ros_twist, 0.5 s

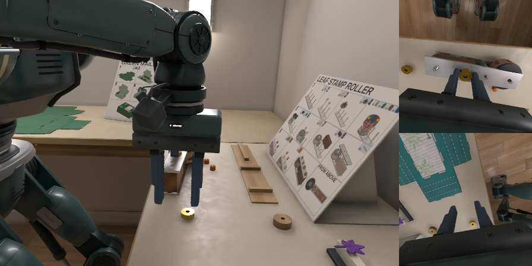R 400 -311 130, 0 0 -100, -99 11 0, 40. L 388 14 81, 0 0 -100, 16 99 0, 28. Base. Camera 410 -676 328, 5 96 -28, 100 -4 3

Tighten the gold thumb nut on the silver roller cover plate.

right_twist: {linear: {x: 0.000, y: 0.000, z: 0.000}, angular: {x: 0.00, y: 0.00, z: 0.00}}
right_gripper: {position: 0.040}
left_twist: {linear: {x: 0.000, y: 0.001, z: -0.013}, angular: {x: 0.00, y: -0.03, z: -1.55}}
left_gripper: {position: 0.000}
cmd_vel: {linear: {x: 0.000, y: 0.000}, angular: {z: 0.000}}
